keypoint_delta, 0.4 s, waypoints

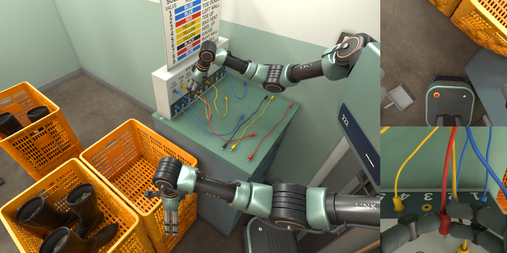R 12 661 892, -23 96 16, -58 -1 -81, 6, tips 0 -12 130, 12 11 131, -12 12 131. L -67 736 310, 0 100 0, 6 0 100, 126, tips 0 75 145, 12 -74 147, -12 -74 147. Base. Camera 823, -1 72 69, 100 2 0

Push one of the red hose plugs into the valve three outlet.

R509583529500500500506500512t500516489i500487492m500485491 L500500499 B500499500
